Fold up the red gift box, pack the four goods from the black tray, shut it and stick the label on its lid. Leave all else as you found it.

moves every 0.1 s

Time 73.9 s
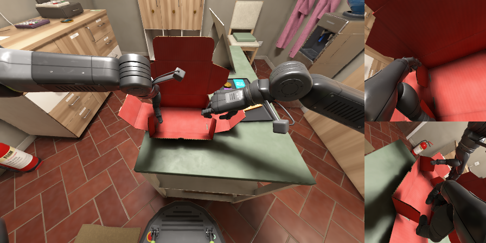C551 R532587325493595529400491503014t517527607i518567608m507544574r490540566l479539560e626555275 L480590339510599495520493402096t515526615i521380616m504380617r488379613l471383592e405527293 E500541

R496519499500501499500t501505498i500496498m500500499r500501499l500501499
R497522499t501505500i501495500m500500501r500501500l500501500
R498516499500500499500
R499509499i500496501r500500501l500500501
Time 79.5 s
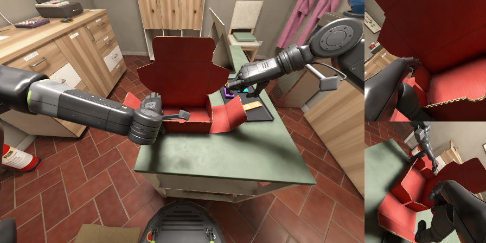C551 R555572337489597523401488504029t515516607i516578608m506544574r490541565l478539558e628552271 L480598338502594535519534408096t516527614i521380616m505379616r488379613l471383592e410532297 E500541

R550510499501500505500e517505469
R548515499501501505500r500499500 Lm498514504
R543521499501500505500l501500500 Lt500499501
R537525499501500504500
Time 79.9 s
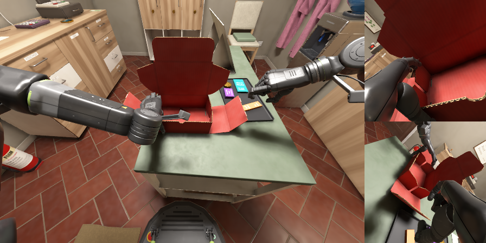C551 R574578337481595524402480504029t516517607i516578608m506544574r490540566l478539560e634555259 L480598338502594535519534408096t516527614i521380616m504379616r488379613l471383592e410532297 E500541

R523518500501500503500 Lt500499501
R509507500 Lt500499500
Lm499514505
hold
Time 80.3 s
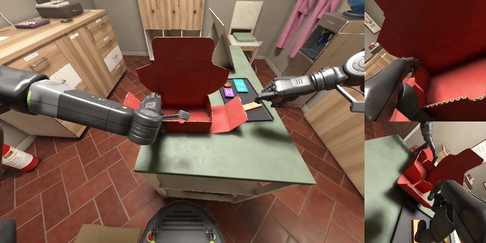C551 R580583337479594525403477504029t516517607i516578608m506544574r490540566l479539559e635557256 L480598338502594535519534408096t516527615i521380616m504379616r488379613l471383592e410532297 E500541

hold
hold
hold
Rt501498504i500503505m500500504 Lm499514504
Rt503491512i502512514m499505522 Lt499500501
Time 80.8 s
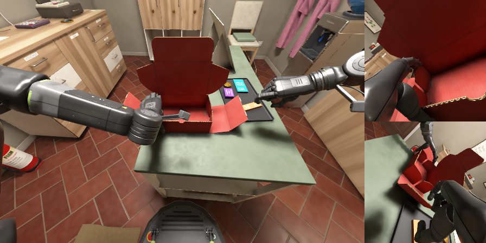C551 R580583337479594525403477504031t516515609i516580611m506543577r490540566l479539559e635557256 L480598338502594535519534408096t516526614i521380616m504380617r488379613l471383592e410532297 E500541

Rt501482516i503521516m499528544
Rt500476512i505523510m500551544
Rt500481505i505511504m501552528
Rt498489500i505505500m501534508 Lt499499500
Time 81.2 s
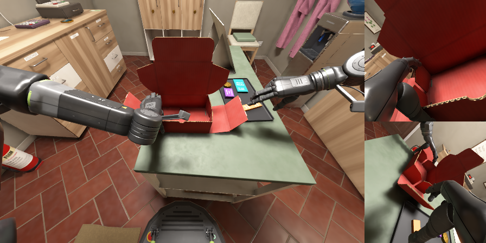C551 R580583337479594525403477504093t517491624i521604625m506594625r490540566l479539559e635557256 L480598338502594535519534408096t514527615i521380616m504380617r488379613l471383592e410532297 E500541

Rt498495499i503502500m501519501
hold
Rt499499500 Lt501500500
hold
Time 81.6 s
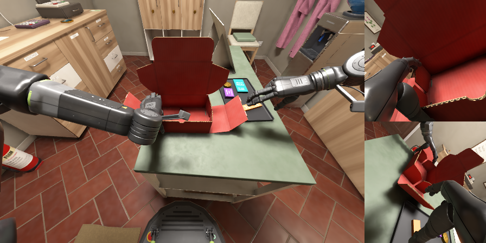C551 R580583337479594525403477504096t515487623i523606624m506606626r490540566l479539559e635557256 L480598338502594535519534408096t514526615i521380616m504380617r488379613l471383592e410532297 E500541

Lt502500500
R498497499499502500500t500504501i500493501m500496499 Lt501500500
R494492500497509502500t500509501i500488501m500490499 Lt501500499
R489488501495515503500t500513501i500486501m500488500
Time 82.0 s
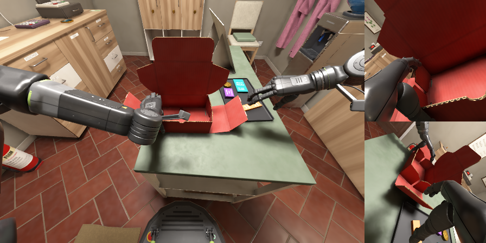C551 R579581337479595524404476512091t515492624i523597625m506600625r490540566l479539559e636557255 L480598338502594535519534408096t515525615i521380616m504380617r488379613l471383592e410532297 E500541

R485488502493518504500t500513501i500488500m500487500
R482490502493519504500i500488500m500487501
R481493502493519504500i500489500m500488500
R480494502494518504500t500502498i500495500m500495500 Lt499504498m499513503
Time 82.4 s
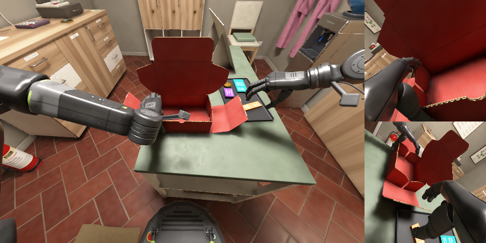C551 R572578338480596520412473539064t515504625i523582625m506584625r490540566l479539559e636555254 L480598338502594535519534408096t516524615i521380616m504380617r488379613l471383592e410532297 E500541

R480495503493518505500t500507499i500497500m500495500
R480496503493518505500t500499500m500499500 Lt499504498
R480497502493519505500t500505500i500495499m500495499r500500499l500500499e499494503
R480498502494519504500t500503500i500499500m500498500r500501500l500499500 Lt500503499
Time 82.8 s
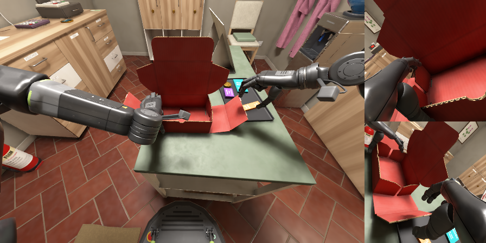C551 R564577339478596516427473562057t515508625i523579625m506581625r490540566l479539559e636554255 L480598338502594535519534408096t515527614i521380616m504380616r488379613l471383592e410532297 E500541

R480499502493519504500t500504500 Lt500502499
R479499502493519504500t500504500r500500501l500500501 Lm499513504
R480500502493519504500t500506500i500497500m500497500r500500499l500501500 Lt500499500
R480501502493519505500t500500499i501500500m500501500r500499500
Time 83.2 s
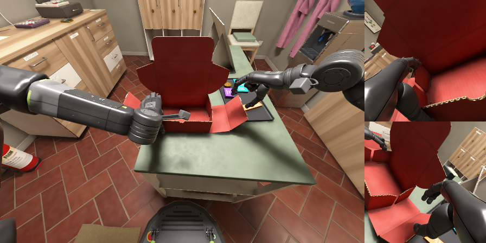C551 R557577340476596512447477582050t515514625i523579625m506579625r490540566l479539559e634552259 L480598338502594535519534408096t515528614i521380616m504380616r488379613l471383592e410532297 E500541

R480502502493519505500t500501500m500501500
R480502502493518504500i500502500r500500501 Lt499500500
R481503502493519504500l500499500 Lm499513505
R481505502493519504500
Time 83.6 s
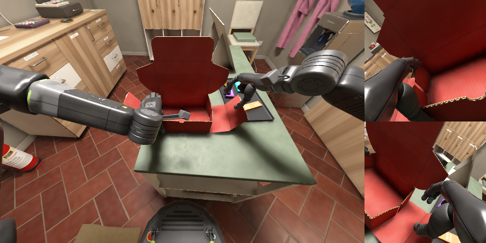C551 R550578341473596510468482593052t515513625i524580625m506581625r490540566l479539559e631552265 L480598338502594535519534408096t515527614i521380616m504380616r488379613l471383592e410532297 E500541

R482507502493519504500
R483509502493519504500
R484511502493519504500e488499519 Lt500499501
R486513501493518504500
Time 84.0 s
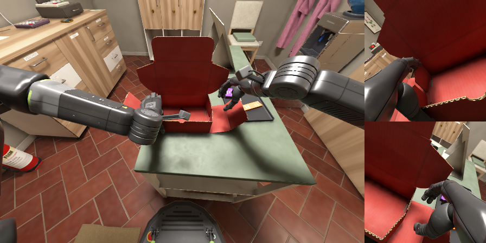C551 R543583342470595508498491600052t515513625i523580625m506581625r490540566l478539559e626552274 L480598338502594535519534408096t515527614i521380616m504380617r488379613l471383592e411532297 E500541

R490515501493518504500
R493518500494517504500
R494518500 Lm499513504
R494518499499503501500
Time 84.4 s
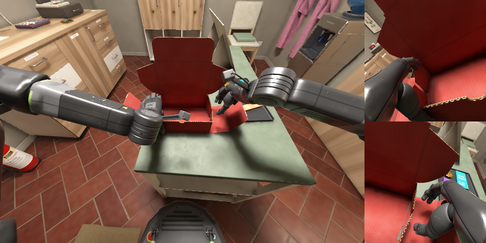C551 R540591343467594507516498599052t515513625i523580625m506581625r490540566l478539559e623554279 L480598338502594535519534408096t515527615i521380616m504380617r488379613l471383592e411532297 E500541

R495519499
R493517499
R489511500 Lt501499500
R487504500
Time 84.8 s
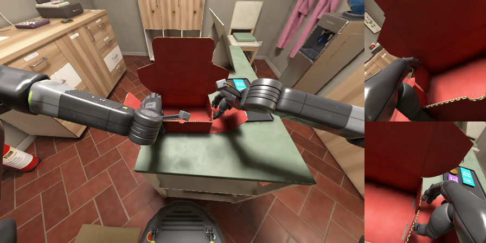C551 R537597343466594507516499599052t515513625i523580625m506581625r490540566l478539559e621558280 L480598338502594535519534408096t515526615i521380616m504380617r488379613l471383592e411532297 E500541

R488500500
R490499500 Lm499512503
R491499500e494497507
R492499500 Lt499500500
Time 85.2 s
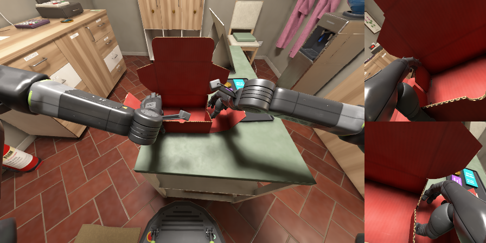C551 R533596343466594507516498599052t515514625i523580625m506581625r490540566l478539559e618557283 L480598338502594535519534408096t516526614i521380616m504380616r488379613l471383592e411532297 E500541

hold
R498496499i501500500
R500488499
R501481499
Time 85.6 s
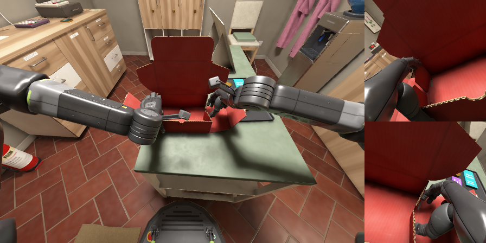C551 R533594342466594507516498599052t515514625i524580625m506581625r490540566l478539559e618556284 L480598338502594535519534408096t515526614i521380616m504380616r488379613l471383592e411532297 E500541

R501477499
R501479499
R500486500
hold
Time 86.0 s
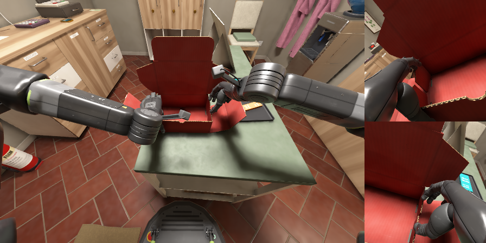C551 R533587342466594507516498599052t515514625i524580625m506581625r490540566l478539559e618553284 L480598338502594535519534408096t515526614i521380616m504380616r488379613l471383592e411532297 E500541

Ri499500500
hold
hold
R502490499503493498500t500499500i500501500m500501500 Lm500512504
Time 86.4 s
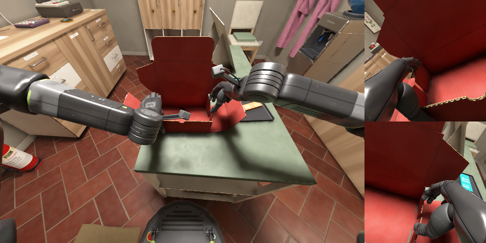C551 R533587342467594507515498599052t515514625i523580625m506581625r490540566l478539559e618553284 L480598338502594535519534408096t515526614i521380616m504380616r488379613l471383592e411532297 E500541

R506482498505486496500t500493500i500507500m500506500
R512478497507482496500t500488500i500512500m500512500
R515482497507481496500t500483500i500516500m500516500
R518485497507481496500t500486500i500513500m500513500e518495476 Lm499511504
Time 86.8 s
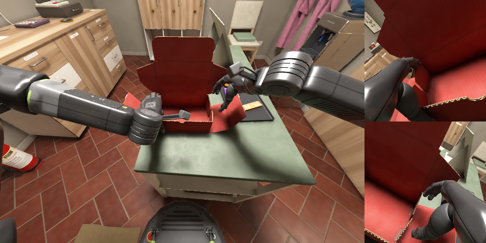C551 R538580342470595508494490599074t515503625i523592626m506592625r490540566l478539559e623551278 L480598338502594535519534408096t515526614i521380616m504380616r488379613l471383592e411532297 E500541

R520488497507481496500m500508500
R521490496507481496500
R522492496507482496500
R522493496507482496500
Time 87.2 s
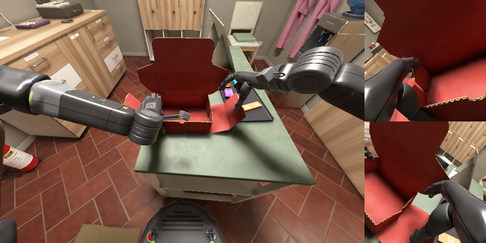C551 R547576341474596510465481591090t515494625i523599625m506599625r490540566l478539559e630551268 L480598338502594535519534408096t515526614i521380616m504379616r488379613l471383592e411532298 E500541

R522494496507481495500
R522495496507481495500 Lt499501501
R522496496507481496500
R523497496507481496500
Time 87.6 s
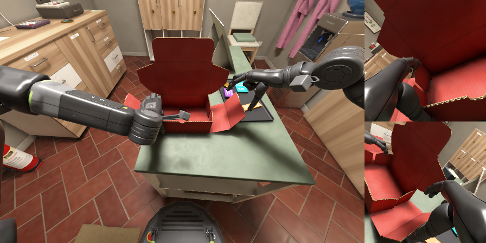C551 R557575340476596513441475577090t515494625i523599625m506599625r490540566l478539559e634552260 L480598338502594535519534408096t514527615i521380616m504379616r488379613l471383592e411532298 E500541

R523498495508481496500 Lt499499500
R523500495508481495500 Lt499499500
R523501496507481495500 Lm498512504
R522501496507481495500
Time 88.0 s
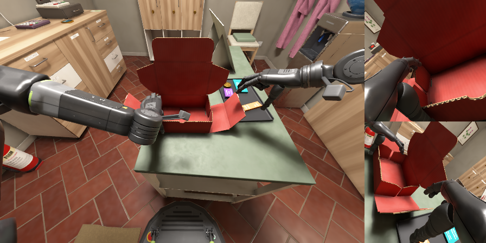C551 R567575338478596517422472556090t515494625i523599625m506599625r490540566l478539559e636554255 L480598338502594535519534408096t513527615i521380616m504379616r488379613l471383592e410532297 E500541

R522503496507481495500
R522505496507481495500
R522507496507481496500 Lt500500499
R521509496507481496500 Lt501500499
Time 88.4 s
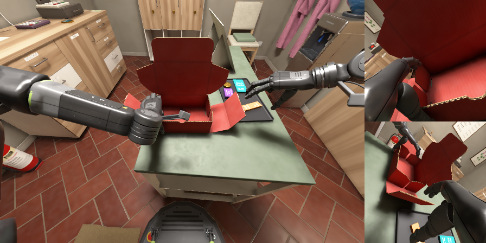C551 R576578337479595521409473530090t515494625i523599625m506599625r490540566l478539559e636555253 L480598338502594535519534408096t513527615i521380616m503379616r488379613l471383592e410532297 E500541

R519512496507481495500 Lt502500499
R514516497507482495500e499501503 Lt502500500
R509517498507483495500 Lm500511504
R504512499504488497500
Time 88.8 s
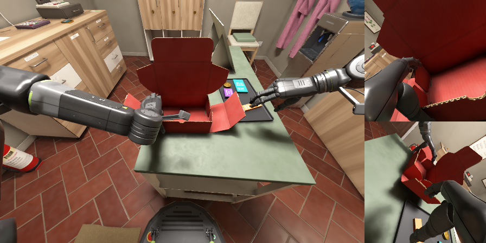C551 R582584336479594525403477505090t515494625i523599625m506599625r490540566l478539559e636556254 L480598338502594535519534408096t515527615i521380616m504379616r488379613l471383592e410532297 E500541

hold
hold
hold
R493508500t500504500i500495500m500495500
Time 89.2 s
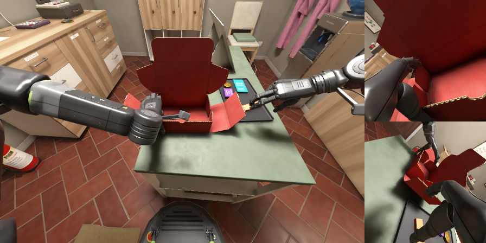C551 R582585336479594525403477502090t515494625i523599625m506599625r490540566l478539559e636557255 L480598338502594535519534408096t516527614i521380616m504379616r488379613l471383592e410532297 E500541

R486518500500500501500t500509500
R482524500500500502500t500505500
R481523501i500496500m500495500
R481522501500500502500t500498500i501500500m500499500
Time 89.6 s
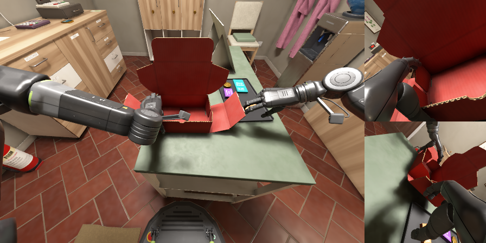C551 R576593336477594525403476502078t515500625i523594626m506594625r490540566l478539559e635559256 L480598338502594535519534408096t516527614i521380616m504379616r488379613l471383592e410532297 E500541

R482522501t500505500i500498500m500498500r500500499
R482523500501500502500t501513501i500495501m500495500r500500497l501501498 Lt499499500
R482522500501500502500t501514501i499494501l501501497
R483512500t501516499i499491500m500492499r500500497 Lm499512504
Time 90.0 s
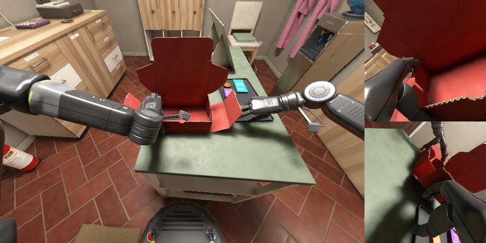C551 R568603337474593525404473502061t516512626i523588626m506588625r490540564l479540557e634563257 L480598338502594535519534408096t515525615i521380616m504379616r488379613l471383592e410532297 E500541

R484500500t500510499m500494499r500500497l501500498
R484488500t500512498i500491499m500492499r500500497l500500498e498495507 Lt499501500
R484482500500500501500t499491500i501500500m500500501r500500502l500500502 Lm500513504
R483478500500500502500i501502500m500502501r499501504l500500502 Lt499502500
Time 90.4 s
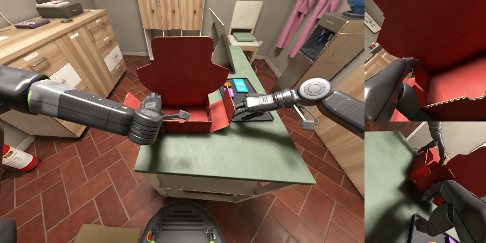C551 R562599337473593525404471502049t515517625i523581626m506582625r490540563l479539557e634562259 L480598338502594535519534408096t514526615i521380616m504379616r488379613l471383592e410532297 E500541

R482479500500500502500t499491500i501501500m500501501
R479480501500500502500i500500499m500501500r500500502l500500502 Lt500501500
R477482503500500502500t500503500i500498500m500498500
R475484505500500502500t500504500m500498500 Lm499512504
